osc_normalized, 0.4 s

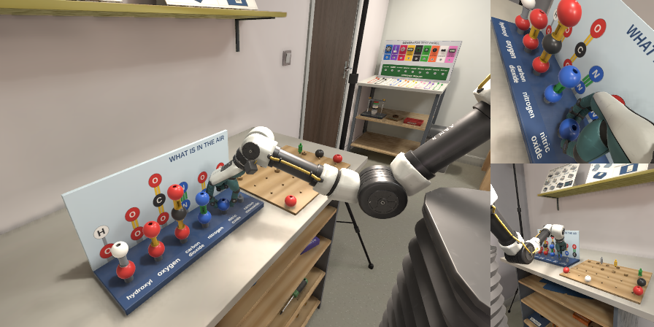R 611 -187 57, 0 0 -100, 97 26 0, 29, tips 14 25 124, 24 70 125, 6 69 125, -10 42 56, -22 42 51. Base. Camera 338 391 520, 29 -84 -46, -95 -32 -2

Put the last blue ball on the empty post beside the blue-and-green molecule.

[0.004, -0.007, 0.005, 0.000, 0.000, 0.000, 0.65, -0.015, -0.188, 0.062, 0.012, 0.109, 0.033, 0.002, 0.095, 0.033, 0.000, 0.000, 0.000, 0.000, 0.000, 0.000, 0.000, 0.000, 0.000]
